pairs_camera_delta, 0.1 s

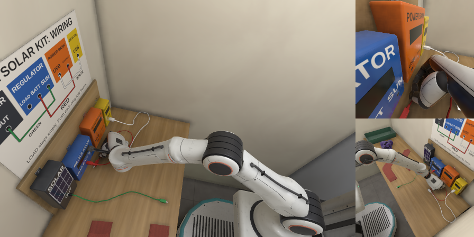R -392 160 964, -66 44 61, 9 -76 64, 0, tips 25 57 154, 27 73 157, 10 62 93, -14 59 83, -30 58 76. Camera 892, 16 -64 -75

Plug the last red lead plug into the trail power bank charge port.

position x=+24 y=-3 z=+9 rotation rx=-0.3 ry=+2.6 rz=-0.9 thumb thumb_x=+1 thumb_y=+6 thumb_z=-2 index index_x=+1 index_y=-6 index_z=-4 middle middle_x=+0 middle_y=+1 middle_z=-2 ring ring_x=-1 ring_y=+1 ring_z=-2 little little_x=+0 little_y=+1 little_z=-3
